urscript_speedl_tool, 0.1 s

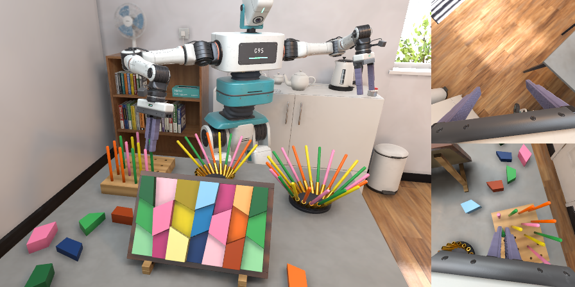R -227 435 977, -14 97 -22, -86 0 52, 9. L 708 307 1387, 18 97 -19, -72 0 -70, 128. Base. Camera 598, 1 39 92, 100 -1 0

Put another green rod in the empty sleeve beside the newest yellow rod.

speedl(in_tool([0.020, -0.037, -0.164, -0.05, 0.00, -0.24]), a=5) # right
rq_move(255) # right
speedl(in_tool([0.000, 0.000, 0.000, 0.00, 0.00, 0.00]), a=5) # left
rq_move(0) # left
set_base([0.000, 0.000, 0.00])
